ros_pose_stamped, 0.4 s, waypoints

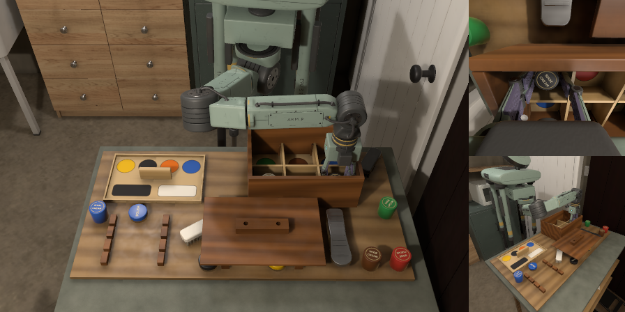R 540 257 71, 0 0 -100, 15 -99 0, 49. Base. Camera 1466 131 1097, -68 -11 -72, -15 99 -1
pose: {position: {x: 0.5400, y: 0.2565, z: 0.0713}, orientation: {x: 0.997, y: 0.074, z: 0.000, w: 0.001}}
gripper: {position: 0.0493}
base: {forward: 0.0000, left: 0.0000, turn_left: 0.000}

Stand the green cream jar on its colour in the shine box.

pose: {position: {x: 0.5437, y: 0.2679, z: 0.1606}, orientation: {x: 0.997, y: 0.075, z: 0.000, w: 0.000}}
